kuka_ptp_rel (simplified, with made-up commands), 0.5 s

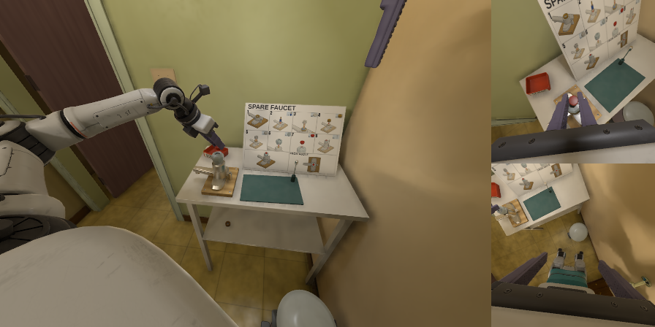R joints 151 -3 -111 48 151 -115 54, 372 2 506, 0 0 -100, 0 -100 0, 128. L joints 61 89 -51 108 -100 68 22, 505 476 194, 56 1 -83, 2 -100 0, 22. Torso joints 395. Base. Head 38 37. Camera 138 54 515, 63 49 -60, 62 -79 0

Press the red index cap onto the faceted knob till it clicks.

R: PTP_REL {A1 0.07, A2 0.08, A3 0.02, A4 0.15, A5 0.03, A6 0.05, A7 0.06}
L: PTP_REL {A1 -1.90, A2 1.39, A3 -1.54, A4 0.69, A5 -0.63, A6 -3.40, A7 0.85}
L: GRIP(10.5)
